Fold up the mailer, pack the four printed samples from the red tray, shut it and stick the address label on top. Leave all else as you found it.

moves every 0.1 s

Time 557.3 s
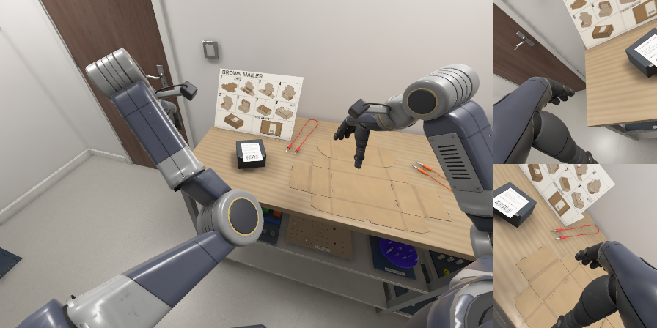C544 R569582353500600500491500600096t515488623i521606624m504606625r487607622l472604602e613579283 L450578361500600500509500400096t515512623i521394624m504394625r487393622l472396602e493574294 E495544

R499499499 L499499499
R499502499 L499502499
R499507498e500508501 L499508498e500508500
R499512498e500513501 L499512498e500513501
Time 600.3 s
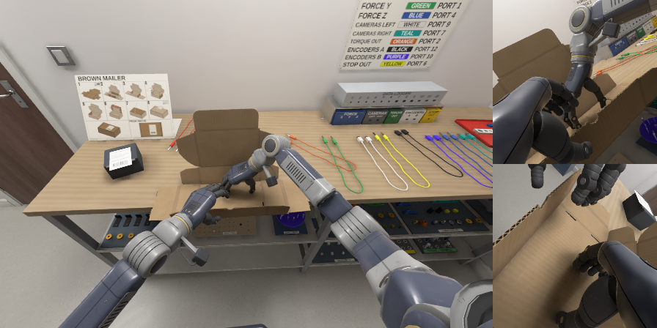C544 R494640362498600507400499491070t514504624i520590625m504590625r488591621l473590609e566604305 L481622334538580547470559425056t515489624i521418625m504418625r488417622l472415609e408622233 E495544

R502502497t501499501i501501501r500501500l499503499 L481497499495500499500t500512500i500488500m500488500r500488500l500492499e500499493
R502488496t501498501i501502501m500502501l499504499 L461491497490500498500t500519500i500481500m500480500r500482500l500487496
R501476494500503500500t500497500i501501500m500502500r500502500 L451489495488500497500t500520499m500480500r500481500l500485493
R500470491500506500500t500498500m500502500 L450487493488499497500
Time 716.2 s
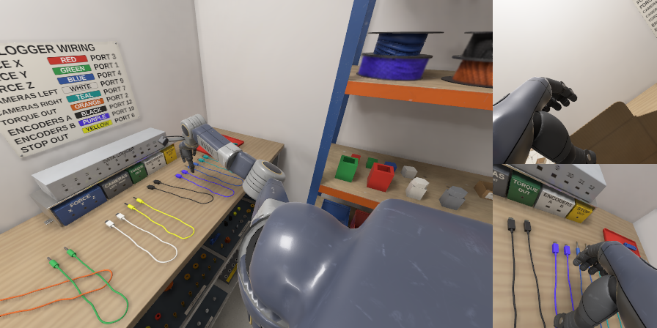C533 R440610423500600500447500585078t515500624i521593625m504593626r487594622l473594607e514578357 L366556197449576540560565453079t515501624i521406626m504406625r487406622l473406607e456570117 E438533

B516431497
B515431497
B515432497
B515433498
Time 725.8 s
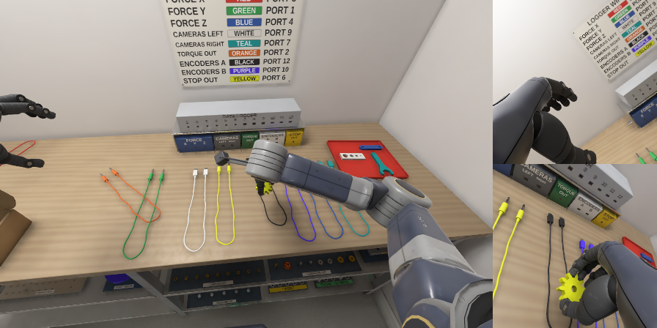C544 R510611344500600500520500598035t515521624i521570625m504572625r488565622l473567609e581585310 L402552326506576564493565424079t515501624i521406626m504406625r487406622l473406607e380565205 E495544

R441501474500487500500
R441501474500487500500e453496514
R442501474500488501500e452495510
R442501474500488501500e451496506
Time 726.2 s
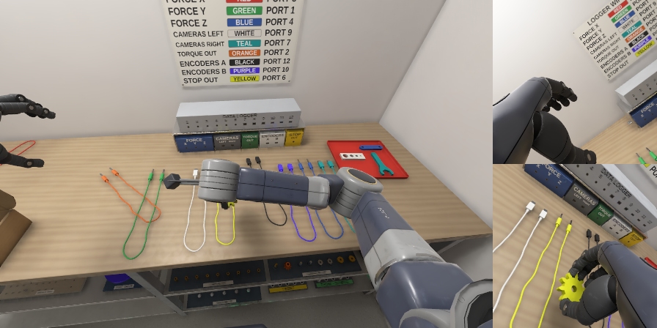C544 R486612334501600500504500600035t515521624i521570625m504572625r488565622l473567609e560583317 L402552326506576564493565424079t515501624i521406626m504406625r487406622l473406607e380565205 E495544

R441501475500487501500e451494503
R441501475500487501500e451492500
R442501474500487500500e452493496
R442500474500487500500e452493492
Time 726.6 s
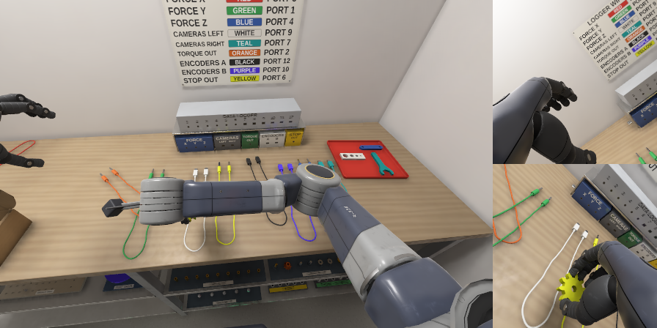C544 R460612323501600500484500599035t515521624i521570625m504572625r488565622l473567609e538580317 L402552326506576564493565424079t515501624i521406626m504406625r487406622l473406607e380565205 E495544

R441500474500487501500e453492488
R455500480500490501500e465493489
R480500490
hold
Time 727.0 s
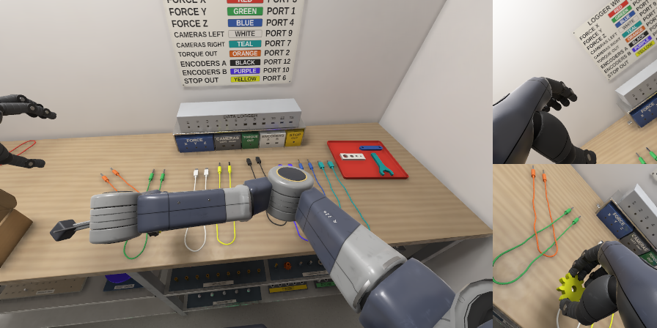C544 R441613315501600500471500596035t515521624i521570625m504572625r488565622l473567609e523578313 L402553326506576564494565424079t515501624i521406626m504406625r487406622l473406607e381565205 E495544

hold
R503499500500500501500
hold
hold
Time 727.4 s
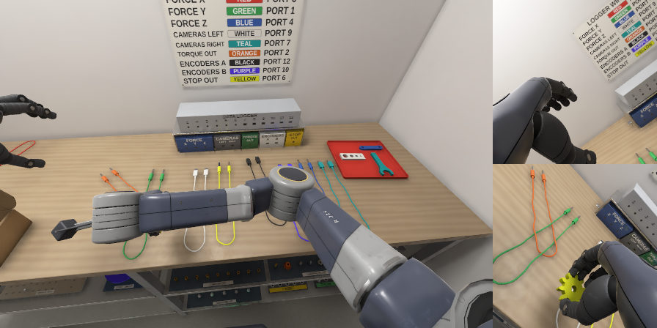C544 R441613315500600500471500596035t515521624i521570625m504572625r488565622l473567609e523578313 L402553326506576564493565424079t515501624i521406626m504406625r487406622l473406607e380565205 E495544

hold
hold
R503499499
hold
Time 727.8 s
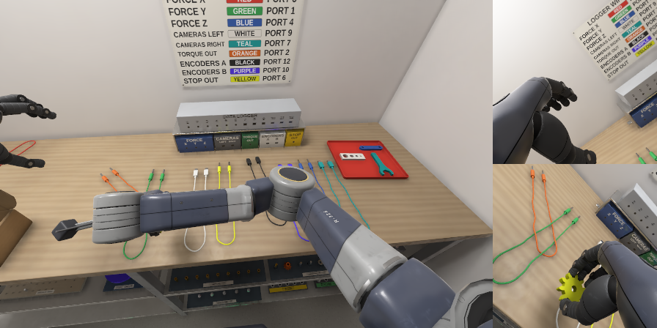C544 R442613315500600500471500596035t515521624i521570625m504572625r488565622l473567609e523578313 L402553326506576564493565424079t515501624i521406626m504406625r487406622l473406607e380565205 E495544

hold
hold
B500501500
B500505500
B500510500
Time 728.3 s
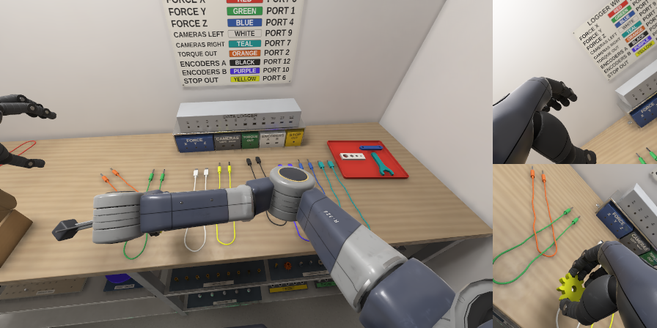C544 R441613315500600500471500596035t515521624i521570625m504572625r488565622l473567609e523578313 L402552326505576564493565424079t515501624i521406626m504406625r487406622l473406607e380566205 E495544

R500500499t502514497m499493498 B499517500
B499523501
B499529501
B499534500
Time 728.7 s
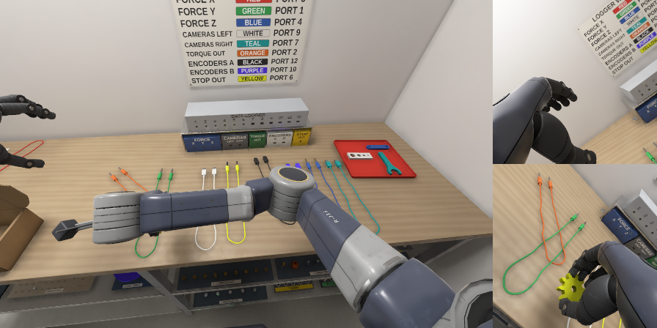C544 R441613315500600500471500596035t516521624i521570625m503572625r488565622l473567609e523578313 L402553326505576564493565424079t515501624i521406626m504406625r487406622l473406607e380566205 E495544

B498539500
B498543501
B498547501
B498551501
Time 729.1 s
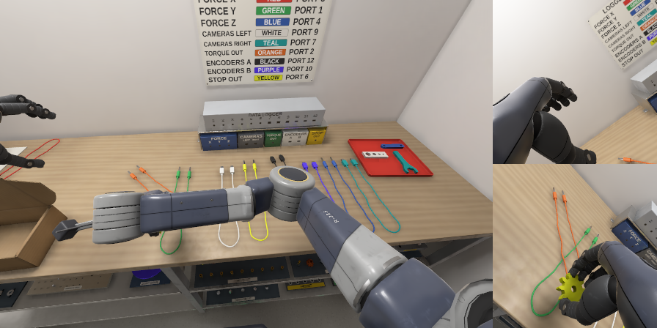C544 R441613315500600500471500596035t516521624i521570625m503572625r488565622l473567609e523578313 L402553326505576564493565424079t515501624i521406626m504406625r487406622l473406607e380566205 E495544

Rt500514497m501494498 B498555501
B498558501
B498559500
B498560501
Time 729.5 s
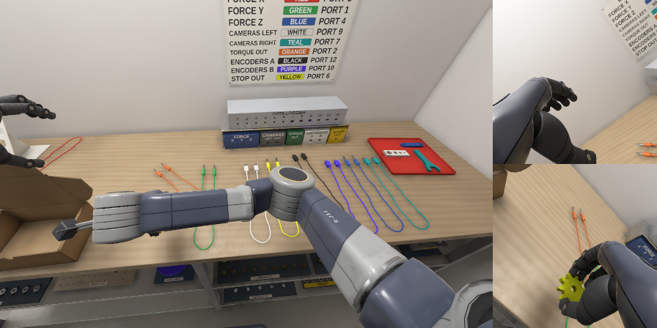C544 R442613315500600500471500596035t516521624i521570625m504572625r488565622l473567609e523578313 L402553326506576564493565424079t515501624i521406626m504406625r487406622l473406607e380566205 E495544

B498561501
B498562501
B497561501
Rt499514497 B497560501
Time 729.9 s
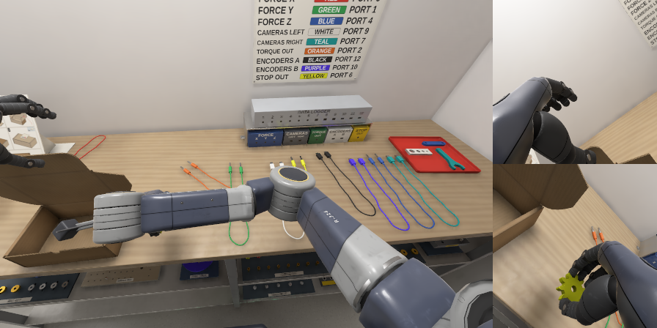C544 R442613315500600500471500596035t516521624i521570625m504572625r488565622l473567609e520578312 L402553326506576564493565424079t515501624i521406626m504406625r487406622l473406607e377565205 E495544

B498558501
B498555501
B498552501
B498549500
